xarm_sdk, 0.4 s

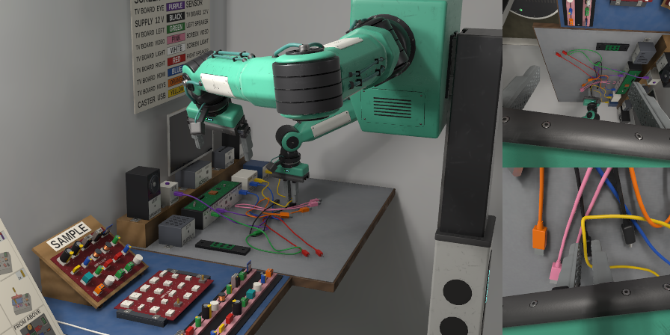R 452 -427 31, -3 -14 -99, 98 -18 0, 14. L 377 306 389, 3 -51 -86, 99 -10 10, 110. Base. Camera -227 1705 803, 34 -89 -29, -93 -36 1
right.set_servo_cartesian([452.2, -426.9, 30.7, -179.8, 8.2, 79.7])
right.set_gripper_position(104)
left.set_servo_cartesian([376.7, 305.8, 389.1, 173.5, 29.9, 81.0])
left.set_gripper_position(850)
base.move(0.0, 0.0, 0.0)

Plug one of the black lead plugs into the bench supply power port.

right.set_servo_cartesian([453.2, -428.1, 29.2, -179.7, 8.2, 79.7])
right.set_gripper_position(0)
left.set_servo_cartesian([376.7, 305.6, 389.1, 173.5, 29.9, 81.0])
base.move(-0.1, 0.0, 0.0)
